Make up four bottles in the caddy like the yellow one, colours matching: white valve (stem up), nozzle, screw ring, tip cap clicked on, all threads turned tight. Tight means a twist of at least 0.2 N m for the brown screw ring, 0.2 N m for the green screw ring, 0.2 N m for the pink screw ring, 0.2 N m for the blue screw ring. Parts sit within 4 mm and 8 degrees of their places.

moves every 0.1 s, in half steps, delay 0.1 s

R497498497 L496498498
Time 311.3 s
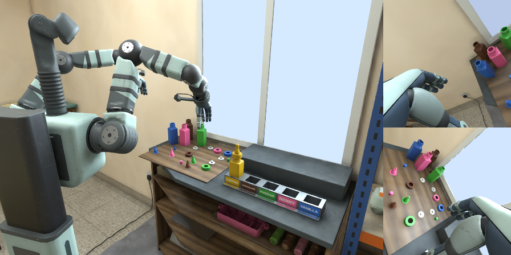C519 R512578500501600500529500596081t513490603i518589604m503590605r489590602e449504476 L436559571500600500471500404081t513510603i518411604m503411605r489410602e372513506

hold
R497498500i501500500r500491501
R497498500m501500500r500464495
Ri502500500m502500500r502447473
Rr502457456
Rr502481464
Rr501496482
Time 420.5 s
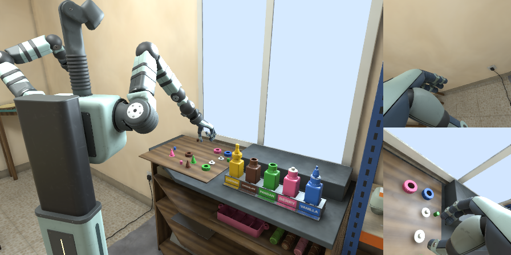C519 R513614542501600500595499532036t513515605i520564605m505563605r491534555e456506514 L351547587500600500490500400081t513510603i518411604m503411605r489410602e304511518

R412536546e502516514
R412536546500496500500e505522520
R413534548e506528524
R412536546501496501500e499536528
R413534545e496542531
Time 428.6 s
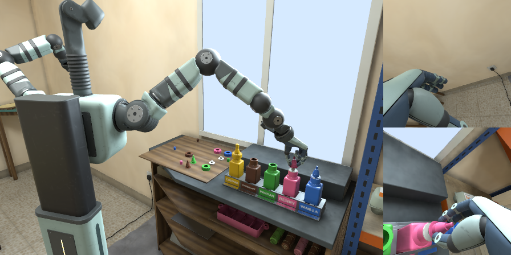C519 R593603454501600499600499508014t513526605i520554605m504552605r491536547e515513468 L351547587499600500490500400081t513510603i518411604m503411605r489410602e304511518

R499512499
R499514499
R499512499
hold
R499500499
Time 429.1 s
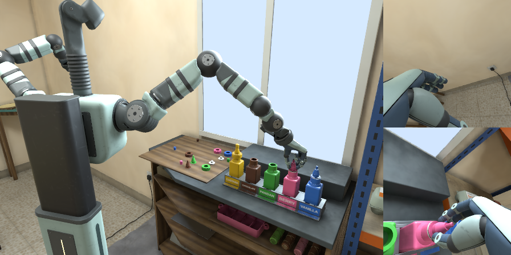C519 R593606454501600499600499508014t513526605i520554605m504552605r491536547e517515468 L351547587499600500490500400081t513510603i518411604m503411605r489410602e304511518

hold
hold
hold
Rt500504499i500498499m500498499
R497498500500502500500t500501500i500499500m500499500
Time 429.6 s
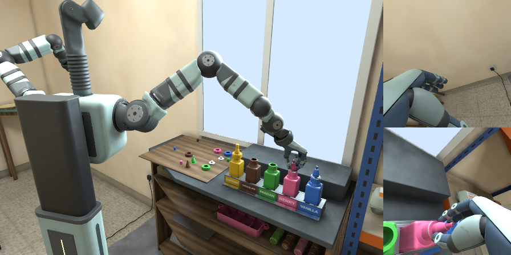C519 R593606454501600499600499508014t513526605i520554605m504552605r491536547e517515468 L351547587500600500490500400081t513510603i518411604m503411605r489410602e304511518

R497498500500504500500t500499500i500501500m500501500
hold
R497498497500504500500t500499500i500501500m500501500
R499496499t500499500i500502500m500502500
R498496510500498500500t500495500i500505500m500505500
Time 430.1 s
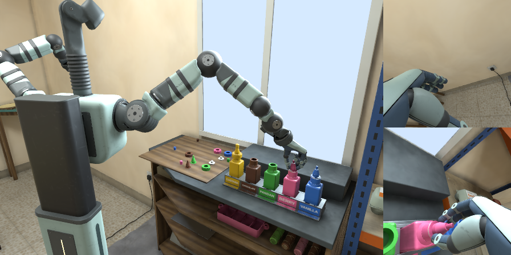C519 R593606454501600499600499505018t513524605i520555605m504553605r491536547e516515469 L351547587500600500490500400081t513510603i518411604m503411605r489410602e304511518

R500498524500494500500i500504500m500505500r500499504
R504498548500492500500t500497500i500502500r500498505
R506498571500492500500m501502500r500498506
R502500588500492500500r500499504
R498500598501492499500r500500503
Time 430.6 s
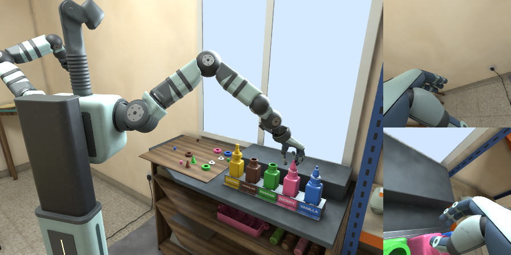C519 R594606467501600499599500511027t512520605i520559605m505559605r491534553e515515475 L351547587499600500490500400081t513510603i518411604m503411605r489410602e304511518

R488502601501492499500
R475504600500492500500
R462508595500492500500r500500501
R453508590500492500500
R440512583500494500500
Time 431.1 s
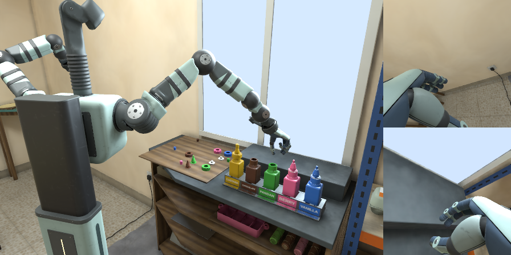C519 R588609494501600499598499518027t512520605i520559605m505559605r491534555e510514489 L351547587499600500490500400081t513510603i518411604m503411605r489410602e304511518

R435514577500494500500
R429514574500492500500
R428514572500492500500
R428514572500492500500
R428514572500492500500
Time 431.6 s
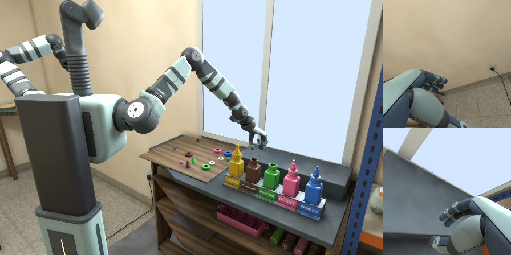C519 R570613515501600499597499525027t512520605i520559605m505559605r491534556e498512501 L351547587499600500490500400081t513510603i518411604m503411605r489410602e304511518

R428516569500492500500
R429516571500492500500
R428516572501492501500
R429520571501492501500
R432532568500492500500
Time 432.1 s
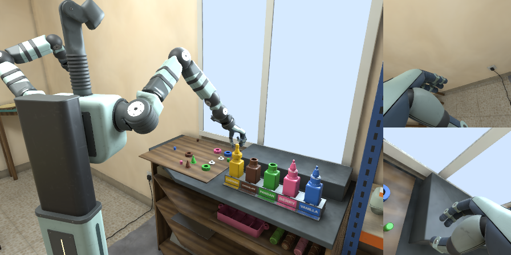C519 R551617535501600499595500533027t512520605i520559605m505559605r491534556e486513512 L351547587500600500490500400081t513510603i518411604m503411605r489410602e304511518

R438544563500492500500
R454554545501492499500
R471560527500492500500
R488554511500492500500
R497540503501494501500
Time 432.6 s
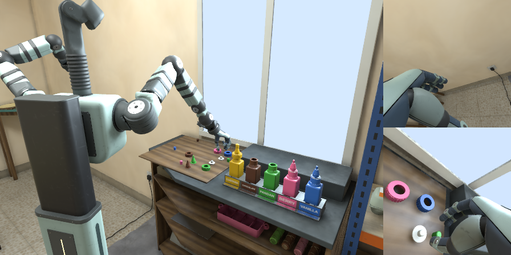C519 R538631548501600499592500540027t512520605i520559605m505559605r491534556e482524522 L351547587500600500490500400081t513510603i518411604m503411605r489410602e304511518

R500522497501496501500
hold
hold
hold
hold
hold
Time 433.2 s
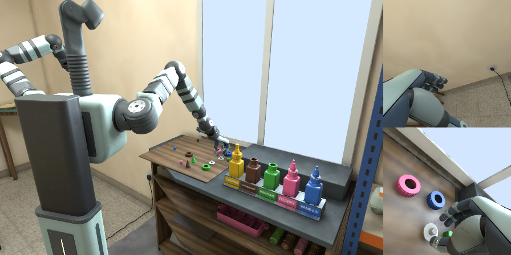C519 R538635548500600500591500542027t512520605i520559605m505559605r491534556e483526522 L351547587500600500490500400081t513510603i518411604m503411605r489410602e304511518

R504500499
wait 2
R500498497
hold
R500500497t500503500i500498500m500498500
R500510497t500506500i500494500m500495500
R500520497t500506500m500495500
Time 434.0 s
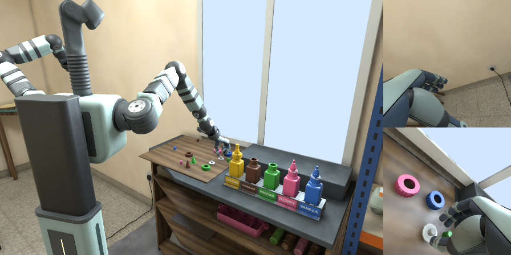C519 R539636548500600500591500542022t512522605i520557606m505557605r491534556e484527522 L351547587500600500490500400081t513510603i518411604m503411605r489410602e304511518

R500520497t500505500i500494500m500495500
R499514499501500499500t500505500i500494500m500495500
R499506499t500505500i500494500m500495500
Rt500505500i500494500m500494500
Rt500502500i500497500m500494500
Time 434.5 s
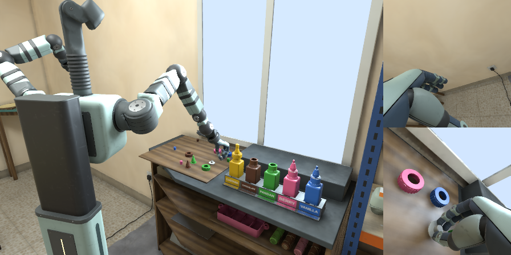C519 R538639548501600500591499542008t512529605i520549606m505549606r491534556e485529524 L351547587500600500490500400081t513510603i518411604m503411605r489410602e304511518

Rt500500499i500499499m500494499
R501500499t500503499i499498499m500496500
Rt501508498i499495499m500499499r500500499
Rr500500498
Rr500500497
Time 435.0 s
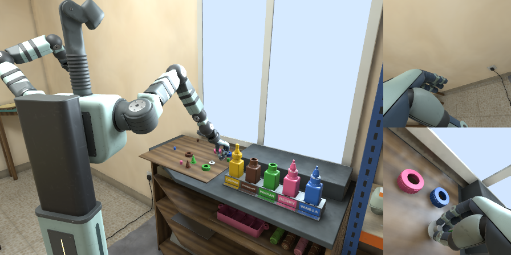C519 R539639548501600500591499542004t512530605i520548606m506545605r491534555e485529524 L351547587500600500490500400081t513510603i518411604m503411605r489410602e304511518

R499496499
R500484497r500500498
R502466493
R511444476
R522430456e498446469
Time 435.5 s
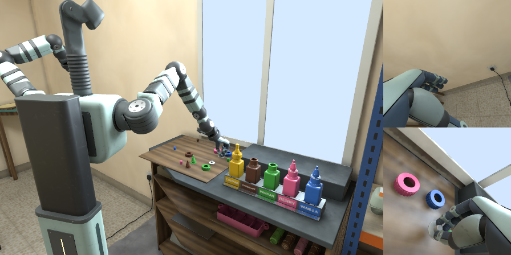C519 R540633546501600500591499542004t512530605i521549607m506546605r491534552e484523521 L351547587500600500490500400081t513510603i518411604m503411605r489410602e304511518

R529428437e507442458
R535432426
R540438419499498501500
R540442417
R541446415
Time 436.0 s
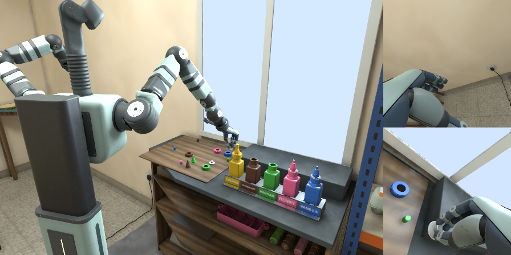C519 R549615527501600499591499543004t512530605i521549607m506546605r491534552e488508506 L351547587500600500490500401081t513510603i518411604m503411605r489410602e304511518

R543448414
R543454411
R543460408t502505499i499494498r500501499
R545468407
R546476406
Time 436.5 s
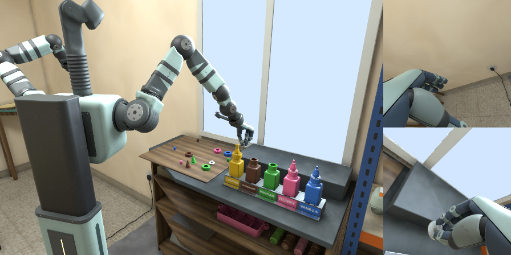C519 R561603503501600499591500542004t512530605i521548606m506546605r491535551e495500488 L351547587500600500490500401081t513510603i518411604m503411605r489410602e304511518

R548486404e534506455
R546492403e537516466
R546498403e541526473
R546500406501500499500e544530471
R539502418e541530473
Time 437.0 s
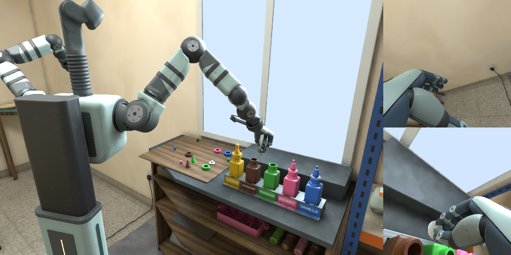C519 R574601477501600499591500542004t512530605i521548606m506546605r491535551e506505477 L351547587500600500490500400081t513510603i518411604m503411605r489410602e304511518

R529506435e536530483
R519510455e529526490
R511514474t503506499i498494498
R505508487
R499502496500498500500
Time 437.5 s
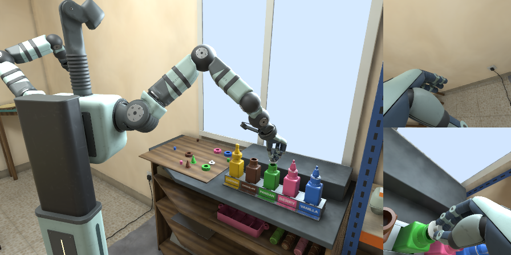C519 R579604466501600499591499542004t512530605i521548606m506545605r491535551e512510473 L351547587499600500490500401081t513510603i518411604m503411605r489410602e304511518

hold
R499498499
hold
hold
R499502499
R499504499
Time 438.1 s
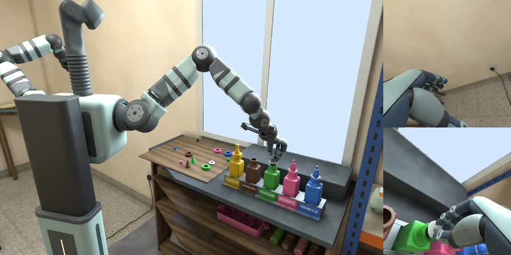C519 R579604466501600499590500543004t512530605i520548606m506545605r491535551e513511473 L351547587500600500490500401081t513510603i518411604m503411605r489410602e304511518

R499508499
R499510499
R497510497
R496510498
hold
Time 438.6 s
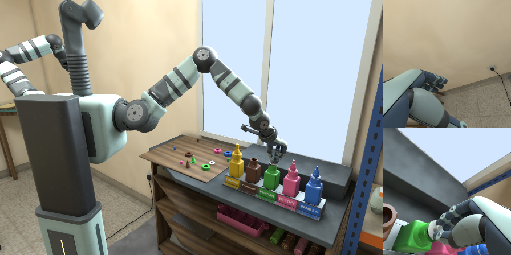C519 R579606466502600499590499543004t512529606i520547606m506545605r491535551e513511473 L351547587500600500490500400081t513510603i518411604m503411605r489410602e304511518

R499510499
hold
hold
R497498497t503508498i499496499m500501501
R497488497
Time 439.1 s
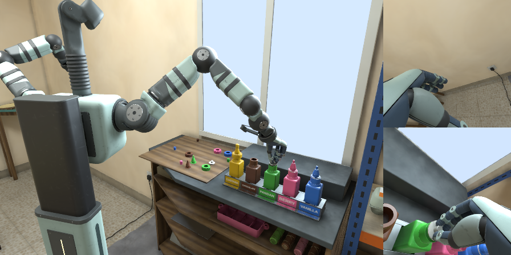C519 R579606466501600499590499543005t512529606i520547606m505545605r491535551e513511473 L351547587500600500490500400081t513510603i518411604m503411605r489410602e304511518

R499484499
R499486499
R497494497
R497500497
R499502499
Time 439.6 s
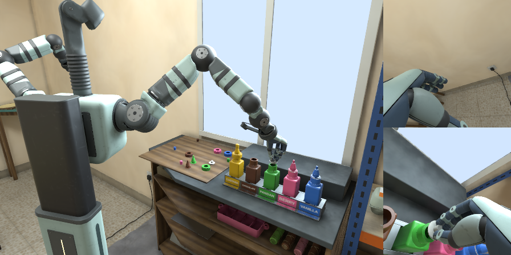C519 R579604466501600499590499543005t513530605i520549607m505546606r491535551e512510473 L351547587500600500490500400081t513510603i518411604m503411605r489410602e304511518

hold
hold
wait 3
R496498498
hold
hold
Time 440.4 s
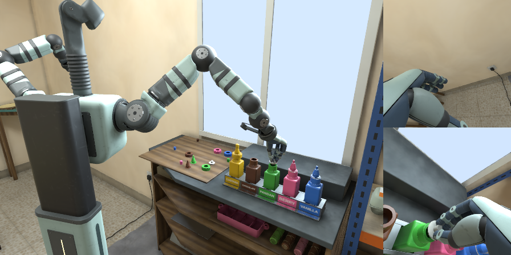C519 R579604466501600499590500543005t513530605i520549607m505546606r491535551e512510473 L351547587500600500490500400081t513510603i518411604m503411605r489410602e304511518

hold
R499502499
R499506499
R499510499
R499512499
R499510499
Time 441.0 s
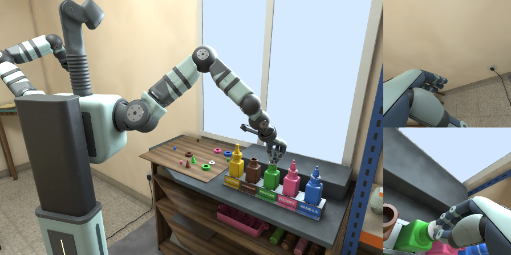C519 R579606466501600499590500543005t513530605i520549607m505546606r491535551e513511473 L351547587500600500490500400081t513510603i518411604m503411605r489410602e304511518

R499506499
hold
R496500498
hold
R499500499
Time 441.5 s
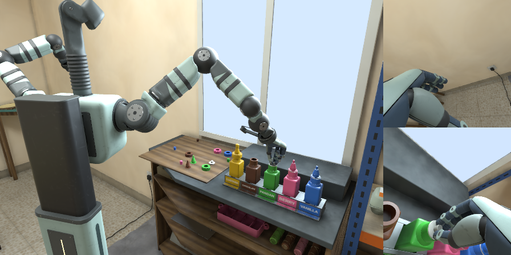C519 R579607466501600499590499543005t513530605i520548607m505546606r491535551e514512473 L351547587500600500490500401081t513510603i518411604m503411605r489410602e304511518

Rt501505498i499495498
R499500499499502499500t500502500i500498500
Rt500499500i500501500
R499498499500504500500m500501500
Rt501499500i499501500m500502500
R499498499500504500500t501499500i500501500
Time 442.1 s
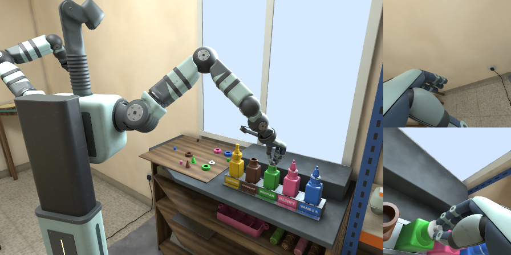C519 R579607466501600499591499541007t512528605i520550607m505547606r491535551e513512474 L351547587500600500490500400081t513510603i518411604m503411605r489410602e304511518

Rt501497500i500504500m500504500
R497490506t500495499i500506499m500506500r500500501
R494484517500498500500t500493499i499507499m500509500r500499503
R491484544t500492499i500508499m500510500r500499504
R487488569500496500500t500491500i500509500m500511500
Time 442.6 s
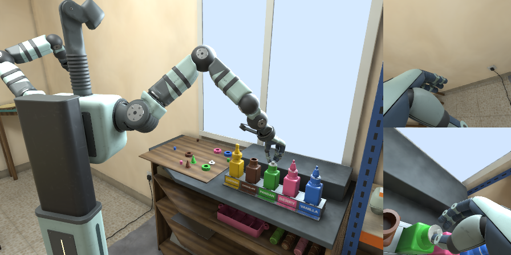C519 R578605471501600499591499540023t513521605i520557606m506556605r491534554e511510477 L351547587499600500490500400081t513510603i518411604m503411605r489410602e304511518

R482492590i500506500m500507500
R476498601500498500500r500500501
R462504600500498500500
R450510593500496500500
R437516583
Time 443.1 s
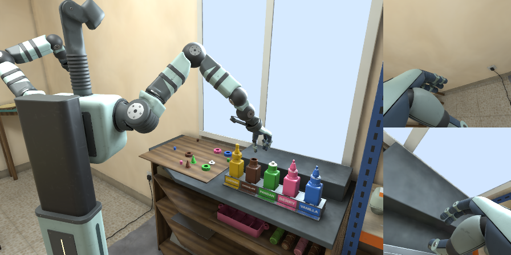C519 R570606497501600499590500543036t512515605i520563606m506563606r491534555e501508492 L351547587499600500490500400081t513510603i518411604m503411605r489410602e304511518

R425522572501498499500
R417526563501496499500
R414530558500496500500
R413532553
R410532550501498501500
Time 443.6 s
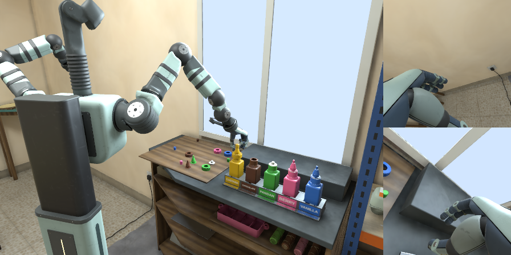C519 R548613515502600499589499546036t512515605i520563606m506563606r491534555e487508507 L351547587500600500490500400081t513510603i518411604m503411605r489410602e304511518

R410530550501496501500
R410530550500496500500e421524556
R410532550
R409532552500498500500
R410532550500496500500e430518527
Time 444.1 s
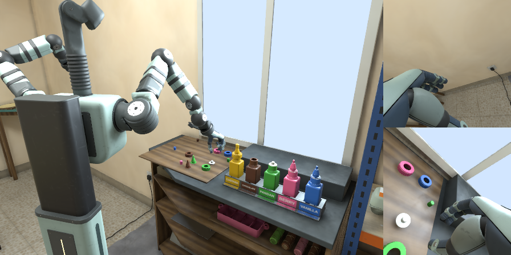C519 R524622529502600499587499549036t512515605i520563606m506563606r491534555e466514520 L351547587500600500490500400081t513510603i518411604m503411605r489410602e304511518

R413530548e454506510
R423526544501498501500e472504505
R433524540501498501500e483506505
R449518531500496500500e494506503
R465512521e501504501
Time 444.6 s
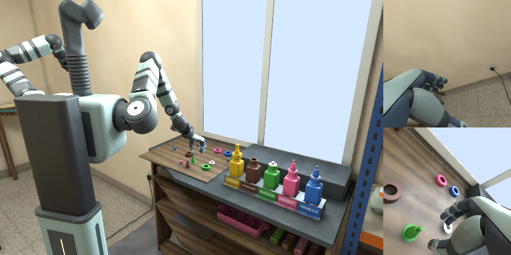C519 R505629540501600500586499551036t512515605i520563606m506563606r491534555e459516522 L351547587500600500490500400081t513510603i518411604m503411605r489410602e304511518

R483506511e504502502
hold
R500500497
hold
R500502497t500504500i500497500m500498500
R503518497t500507500i500494500m500494500e522514509
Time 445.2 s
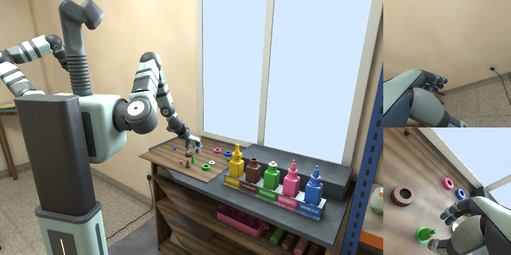C519 R501630542501600499585499552035t512516605i520563606m506563606r491534555e459516522 L351547587500600500490500401081t513510603i518411604m503411605r489410602e304511518

R504534496501500501500i500494500e540530514
R503540497t500506500i500493500m500494500e530536518
R503538497t500505500i500493500m500494500
R501528499t500505500i500493500m500494500
R500518497t500505500i500493500m500494500
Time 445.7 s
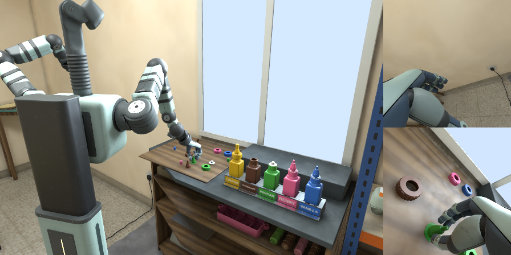C519 R502640542500600500585500552016t513525605i520552606m506553606r491534555e465524527 L351547587500600500490500401081t513510603i518411604m503411605r489410602e304511518

R500508497t500501500i500498500m500494500
R500506497t501504499i500497499m500499499
Rt501509497i499495498m500498498r500500499
Rt501512497i499494498m499497498r500500497
Rt501511497
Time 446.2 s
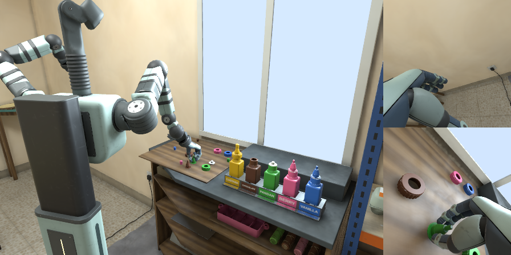C519 R501640542501600500585499552013t512525605i520550606m505551605r491534554e465525527 L351547587500600500490500400081t513510603i518411604m503411605r489410602e304511518

hold
R503502497m500497499r500500498
R513494493
R527484485500498500500
R546466476r500500498
R562450470
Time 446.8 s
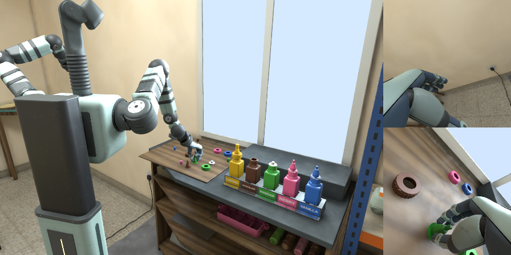C519 R504639541501600500585499552013t512525605i520550606m505551605r491534551e467523526 L351548587500600500490500400081t513510603i518411604m503411605r489410602e304511518

R572442466
R575440463t502510497r500501498
R578438463
R579438465
R576438465500498500500
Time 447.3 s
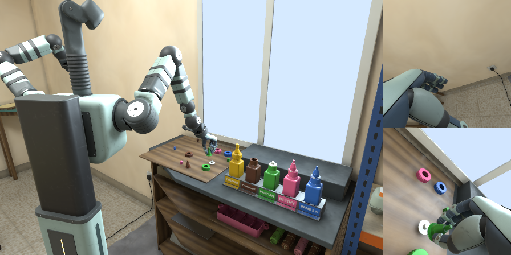C519 R526622532501600500585499552013t512526604i520551606m505551605r491535548e485506507 L351547587500600500490500401081t513510603i518411604m503411605r489410602e304511518

R578438463r500501499
R577440459
R575444455
R574450448
R573456438e522490444
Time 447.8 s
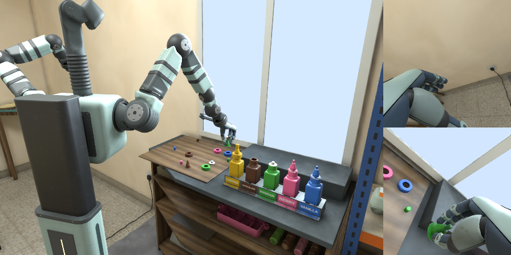C519 R544608522501600499585499553013t512526604i520551606m505551605r491536547e491499491 L351547587500600500490500401081t513510603i518411604m503411605r489410602e304511518

R566466428500498500500e515498469
R561476419e512506495
R553484413e518514502
R549492408e528518495
R546496406e538520482
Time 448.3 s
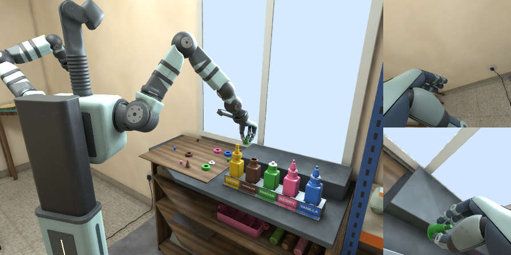C519 R563600500501600499585500553013t512526604i520551606m505551605r491536547e498500483 L351547587500600500490500400081t513510603i518411604m503411605r489410602e304511518

R545498404e542522475
R543500403e545526469
R542502407500498500500e544526456
R536504421e538526459
R526506437e533530477
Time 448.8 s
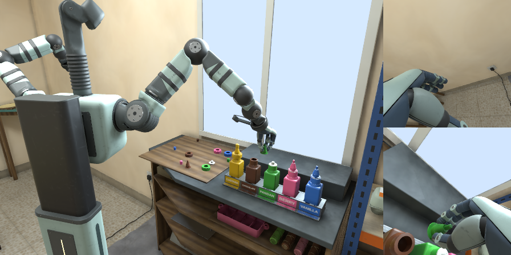C519 R575600475501600499584500554013t512526604i520551606m505551605r491536547e509507473 L351547587500600500490500401081t513510603i518411604m503411605r489410602e304511518

R517510457e525526488
R509514475e517520489
R503508489e510510493
hold
R497498497
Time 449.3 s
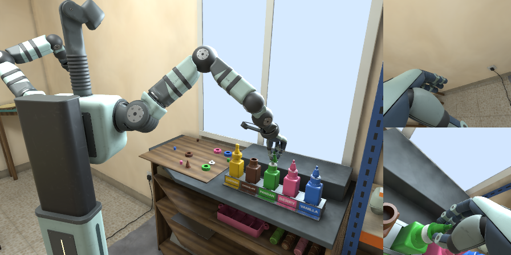C519 R579602467501600499584500554013t512526604i520551606m505551605r491536547e513511471 L351547587499600500490500400081t513510603i518411604m503411605r489410602e304511518

hold
Rt501509498i498493498
R499500499
R499504499
R499508499
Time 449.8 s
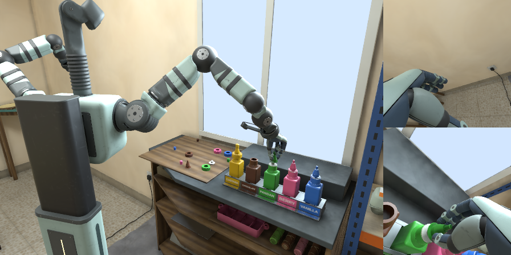C519 R579603467501600499584500554013t512525605i520550606m505551605r491536547e513511471 L351547587500600500490500401081t513510603i518411604m503411605r489410602e304511518

R499512499
R497514500
R497518500
hold
R500504497
